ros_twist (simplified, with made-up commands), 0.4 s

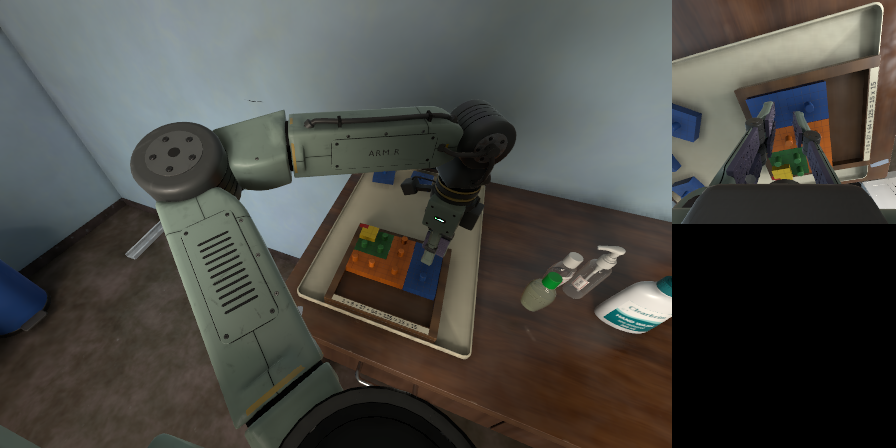R 617 -32 78, 0 0 -100, -96 28 0, 23. Base. Camera 231 27 517, 65 23 -73, 34 -94 0

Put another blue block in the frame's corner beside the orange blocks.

twist: {linear: {x: 0.223, y: -0.021, z: 0.001}, angular: {x: 0.01, y: 0.00, z: -0.01}}
gripper: {position: 0.023}
cmd_vel: {linear: {x: 0.000, y: 0.000}, angular: {z: 0.000}}
